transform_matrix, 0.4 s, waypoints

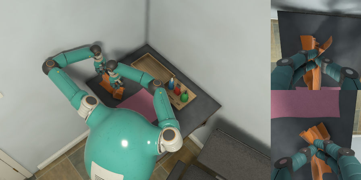R 382 237 134, 8 -5 -100, -90 43 -10, 0, tips 0 -6 146, 12 4 147, -12 6 147. L 451 388 134, 8 -4 -100, 90 -42 9, 0, tips 0 6 145, 12 -4 146, -12 -6 146. Base. Camera -445 -296 1550, 50 24 -83, 41 -91 -2
right matrix: -0.433 -0.897 0.084 0.382 -0.901 0.431 -0.047 0.237 0.006 -0.096 -0.995 0.134; gripper: 0.000; thumb: 0.000 -0.006 0.146; index: 0.012 0.004 0.147; middle: -0.012 0.006 0.147
left matrix: 0.422 0.903 0.082 0.451 0.906 -0.420 -0.041 0.388 -0.002 0.092 -0.996 0.134; gripper: 0.000; thumb: 0.000 0.006 0.145; index: 0.012 -0.004 0.146; middle: -0.012 -0.006 0.146
base: 0.000 0.000 0.000

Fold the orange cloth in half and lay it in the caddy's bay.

right matrix: -0.434 -0.865 0.250 0.420 -0.901 0.416 -0.126 0.218 0.005 -0.280 -0.960 0.103; thumb: 0.000 0.016 0.133; index: 0.012 -0.013 0.138; middle: -0.012 -0.012 0.138
left matrix: 0.423 0.871 0.250 0.489 0.906 -0.405 -0.120 0.369 -0.004 0.277 -0.961 0.103; thumb: 0.000 -0.014 0.133; index: 0.012 0.012 0.138; middle: -0.012 0.008 0.139
